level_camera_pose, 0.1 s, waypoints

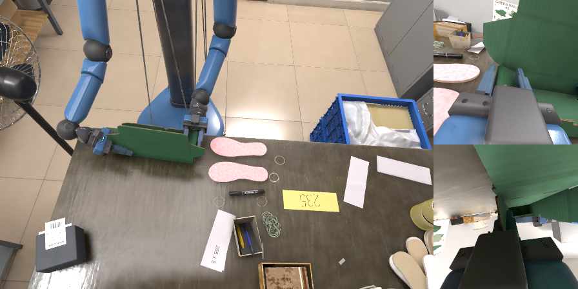R -296 934 463, 86 50 -11, 12 0 99, 7. L -55 900 475, -12 5 -99, -99 0 12, 45. Base. Camera 973, 4 88 47, 100 -5 0
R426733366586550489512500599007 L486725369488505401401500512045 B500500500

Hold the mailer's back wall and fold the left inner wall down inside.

R426733366586550488512504599000 L486727369489503401401501511046
